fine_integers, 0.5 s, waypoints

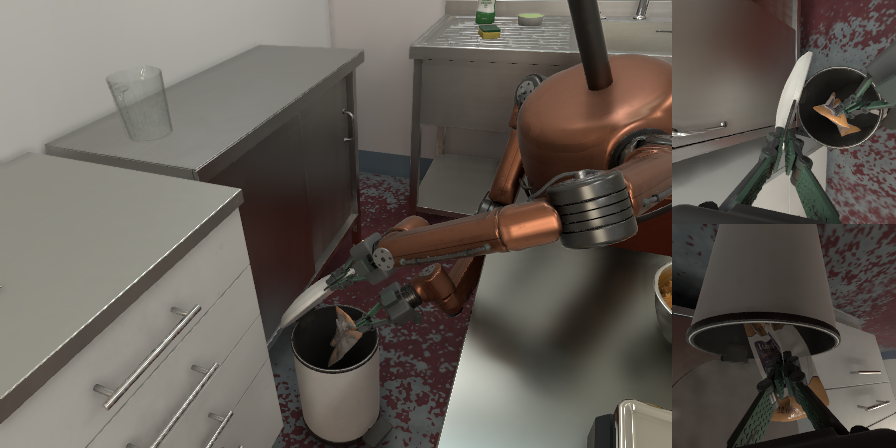R 797 141 376, 85 6 -52, -20 96 -20, 2. L 828 155 574, 58 -40 -71, -47 55 -69, 5. Camera 854 1012 1316, -3 -83 -56, -100 8 -6
79744,14085,37629,-3301,20923,-965,213,82829,15533,57388,-9805,23748,-8864,505

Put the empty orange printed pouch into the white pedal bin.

80806,12755,33868,-2417,21844,-484,606,82832,15542,57542,-9788,23613,-9101,0
